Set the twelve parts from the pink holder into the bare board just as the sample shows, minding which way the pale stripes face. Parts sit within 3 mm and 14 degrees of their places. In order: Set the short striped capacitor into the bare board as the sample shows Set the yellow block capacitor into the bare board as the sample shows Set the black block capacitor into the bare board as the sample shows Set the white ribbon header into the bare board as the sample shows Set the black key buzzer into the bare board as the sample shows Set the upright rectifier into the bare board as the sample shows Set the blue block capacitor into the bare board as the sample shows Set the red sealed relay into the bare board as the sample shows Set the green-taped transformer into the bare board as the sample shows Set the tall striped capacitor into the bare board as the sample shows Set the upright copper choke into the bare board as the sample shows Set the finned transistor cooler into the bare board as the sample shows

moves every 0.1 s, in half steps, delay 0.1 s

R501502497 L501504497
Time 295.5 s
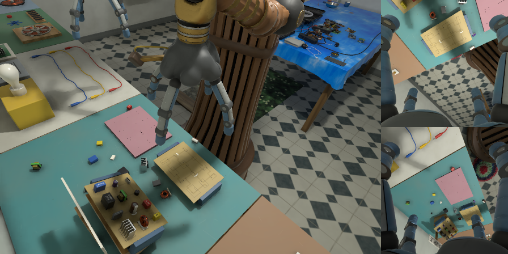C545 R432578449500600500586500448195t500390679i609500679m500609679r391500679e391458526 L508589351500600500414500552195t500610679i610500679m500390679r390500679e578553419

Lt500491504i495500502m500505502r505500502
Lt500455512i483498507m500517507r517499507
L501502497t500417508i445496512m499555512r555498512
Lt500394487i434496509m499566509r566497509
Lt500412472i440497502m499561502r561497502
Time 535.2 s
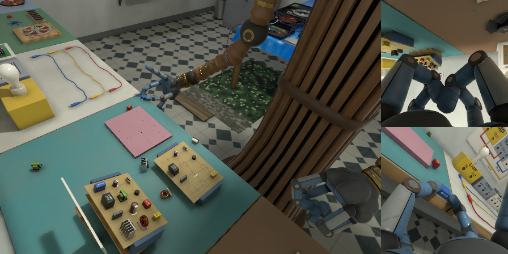C545 R462662460422500438438500578024t500479679i646500658m500523680r354500658e566583462 L575630304424563483559554440000t500504597i506496610m500487627r491504621e714552349

Rt500503498i492500506m500496498r508500506 Li503505417m500503400r495494403
Ri494500505r508500506 Li500504418m500502400r494494403
Ri495500504r508500506 Li504503417m500501398r499494403
Ri494500504r508500505 Li505504417m500500399r497494404
Ri498500502r506500504 Li503505417m500505399r495494403
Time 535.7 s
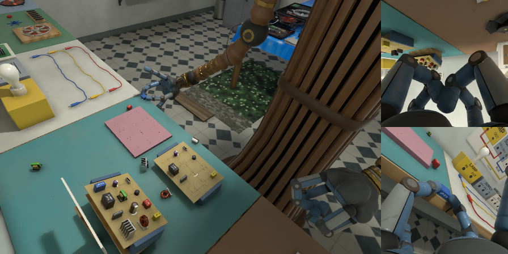C545 R462662460421500438438500579024t500479678i637500665m500522678r365500666e566583462 L575630304424563483559554440000t500504598i506496610m500487627r491504621e714552349

Ri499500501 Li500504418m500502400r494494403
R496506501i498500501 Li504503417r499494403
R497500503i500500499 Li505504417m500500398r497494404
R496492501 Li503505417m500499399r495494403
R498482501503494497500i497500502 Li500504418m500505399r494494403
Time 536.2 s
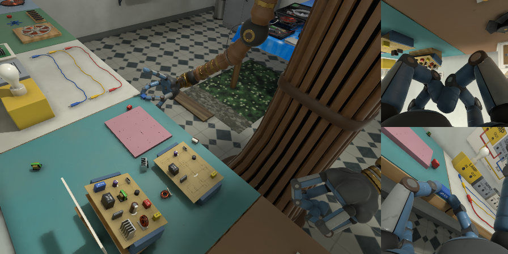C545 R462661461421500438438500579024t500479678i632500668m500522678r371500670e568583462 L575630304424563483559554440000t500504597i506496610m501487627r491504621e715552349

R497478499505490491500 Li504503417m500502400r499494403
R500478494513492484500 Li505504417m500501398r497494404
R499478487519494477500t500504498i496500502m500495497r502500501e621484551 Li503505417m500500398r495494403
R501476480522496474500t500505498i496500502m500493497r504500502e619476557 Li500504418m500505398r494494403
R500476478525500471500t500506497i495500503m500492496r507500504 Li504503417m500503400r499494403
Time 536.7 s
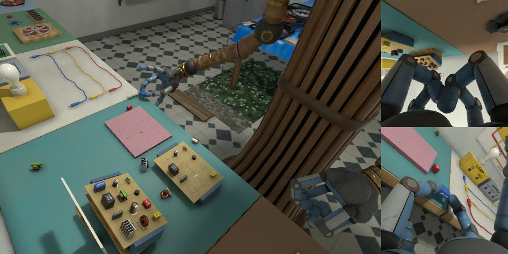C545 R462655459427516434433500574023t500479678i629500671m500522678r371500670e585582469 L575630304424563483559554440000t500504597i506496610m501487627r491504621e715552349

R500476478526500468500t500507497i493500504m499491496r508500504 Li505504417m500502400r497494404
R500476478526500468500i493500504m499490495r508500504 Li503505417m500500398r495494403
R499480477527502470500t500507496 Li500504418m500500399r494494403
R499482475524502469500i496500502m501490495r504500502 Li504503417m500505399r499494403
R497482471520504469500t500507497 Li505504417m500502400r497494404
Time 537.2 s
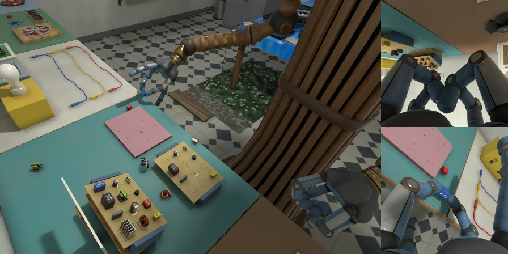C545 R464649453437552442433501574022t500480678i620500675m500522678r382500676e600576483 L575630304424563483559554440000t500504597i506496610m500487627r491504621e714552349

R496484467521506466500t500507497i498500501 Li503505417r495494403
R498486462523508465500i498500501m500490495 Li500504418m500500398r494494403
R498488456522510463500 Li504503417m500505398r499494403
R497490454521514460500 Li505504417m500503400r497494405
R497492449523516459500 Li503505417m500502400r495494403
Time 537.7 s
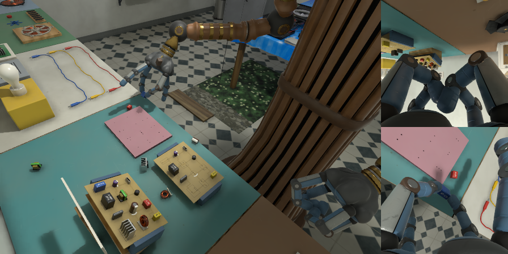C545 R465644444455579459439506579022t500480678i617500677m501522678r384500677e594579479 L575630304424563483559554440000t500504597i506496610m500487627r491504621e714552349

R500496444523520459500 Li500504418m500500398r494494403
R499496438523524459500 Li504503417m500500399r499494403
R500498434524526458500 Li505504417m500505399r497494404
R504498423525530460500 Li503505417m500502400r495494403
R511498412524538463500 Li500504418r494494403
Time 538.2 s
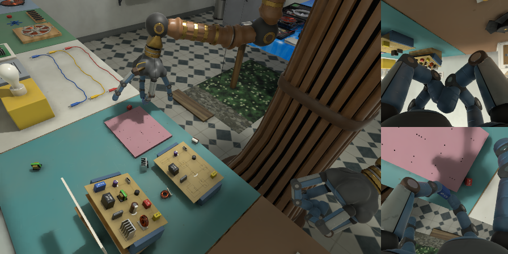C545 R466642429482597484460508591022t500480678i616500677m501522678r384500677e574583462 L575630304424563483559554440000t500504597i506496610m500487627r491504621e714552349

R521500400519548471500 Li504503417m500500398r499494403
R532502391512554482500 Li505504417m500505398r497494405
R541504390507556491500 Li503505417m500503400r495494403
R541504392504558494500 Li500504418m500502400r494494403
R539506392505558496500 Li504503417m500501398r499494403
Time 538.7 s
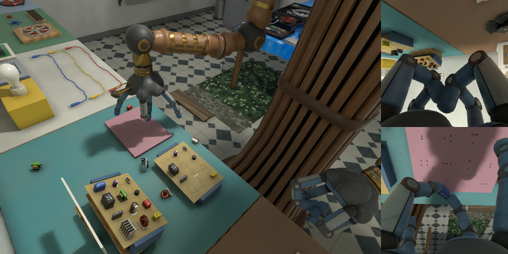C545 R474640402501600502506498600022t500480678i616500677m501522678r384500677e560582447 L575630304424563483559554440000t500504597i506496610m500487627r491504621e715552350

R539506392503558497500 Li505504417m500500399r497494404
R538508395504558499500 Li503505417m500505399r495494403
R534508405504552499500 Li500504418m500502400r494494403
R517506440502532499500 Li504503417r499494403
R503506475499512498500e527504509 Li505504417m500500398r497494405
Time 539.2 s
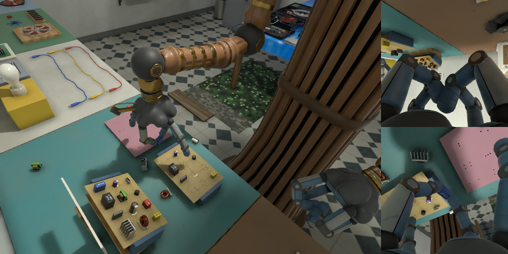C545 R486641373504600505558493582022t500480678i616500677m501522678r384500677e556581436 L575630304424563483559554440000t500504597i506496610m500487627r491504621e715552350

R498506490497506499500e533506513 Li503505417m500499399r495494403
R501508491t500506497m499492496r501500500e533508517 Li500504418m500505399r494494403
R497506493500504500500t500504498i501500499m499495498r499500499e530508516 Li504504417m500502400r499494403
R491502488501506502500t500503499i506500497m499497499r494500497e529506508 Li505504417m500501398r497494404
R490502487501506502500i508500496r491500496e530504505 Li503505417m500500398r495494403
